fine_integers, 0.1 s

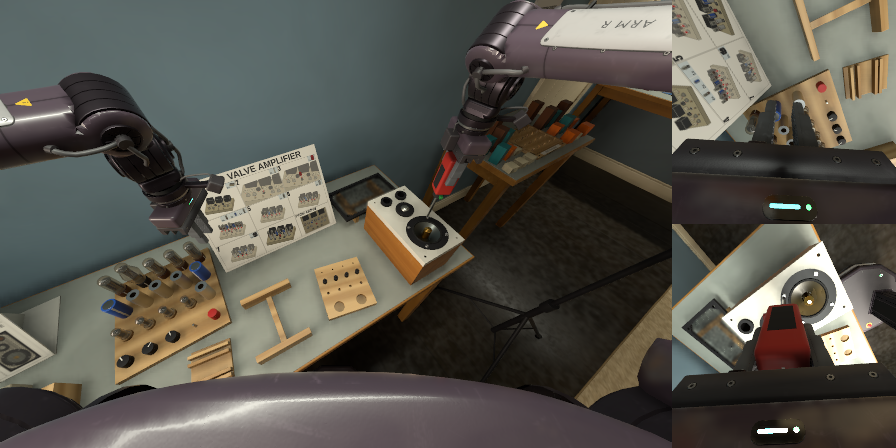R 572 -278 1143, 0 1 -100, -100 0 0, 42. L 426 303 1091, 0 0 -100, -100 0 0, 18. Base. Head 0 52. Camera 128 2 1509, 62 0 -79, 0 -100 0
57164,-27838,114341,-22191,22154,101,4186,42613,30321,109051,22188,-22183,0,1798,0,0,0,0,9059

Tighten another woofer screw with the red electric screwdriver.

57095,-27952,113424,-22188,22149,176,3199,42713,30247,109046,22181,-22176,1,1798,-5,14,1,-29,9046
